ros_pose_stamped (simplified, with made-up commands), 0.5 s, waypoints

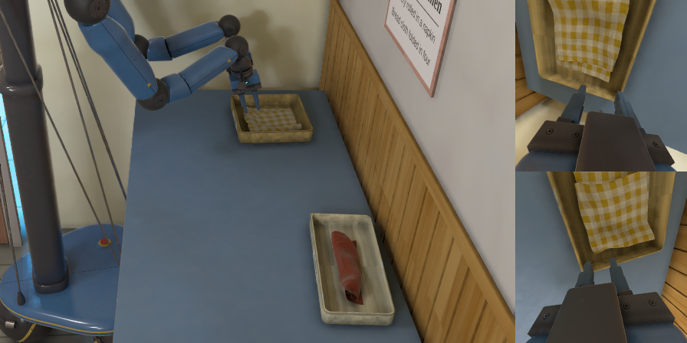R 590 -24 116, 26 -3 -96, 96 -12 26, 31. L 609 142 117, 27 -3 -96, -96 12 -27, 54. Base. Camera 3 -1876 1201, 26 78 -57, 96 -28 6
right_pose: {position: {x: 0.5896, y: -0.0237, z: 0.1164}, orientation: {x: 0.741, y: 0.658, z: 0.089, w: 0.098}}
right_gripper: {position: 0.0314}
left_pose: {position: {x: 0.6090, y: 0.1418, z: 0.1172}, orientation: {x: -0.657, y: 0.742, z: -0.101, w: 0.090}}
left_gripper: {position: 0.0543}
base: {forward: 0.0000, left: 0.0000, turn_left: 0.000}

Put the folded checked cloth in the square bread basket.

right_pose: {position: {x: 0.5522, y: -0.0583, z: 0.1702}, orientation: {x: 0.732, y: 0.650, z: 0.139, w: 0.152}}
right_gripper: {position: 0.0703}
left_pose: {position: {x: 0.5804, y: 0.1842, z: 0.1709}, orientation: {x: -0.648, y: 0.733, z: -0.153, w: 0.137}}
left_gripper: {position: 0.0699}
base: {forward: -0.0001, left: -0.0001, turn_left: 0.000}
